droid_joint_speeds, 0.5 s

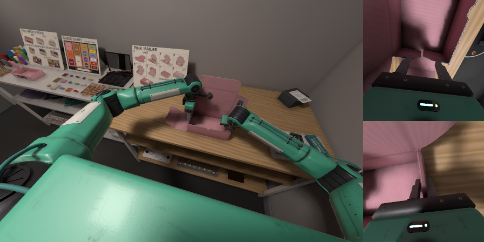R joints 53 32 -71 102 35 -82 63, 628 -128 33, 44 -1 -90, 2 -100 2, 16. L joints 67 26 -75 90 70 -94 -31, 612 99 83, -1 -1 -100, -100 1 1, 66. Torso joints 653. Base. Camera 125 20 638, 60 16 -78, 27 -96 0

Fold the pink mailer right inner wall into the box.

[0.00, 0.00, 0.00, 0.00, 0.00, -0.01, 0.01, 0.92, 0.00, 0.00, 0.00, 0.00, 0.00, 0.00, 0.00, 0.40, 0.000, 0.000, 0.000, 0.000]
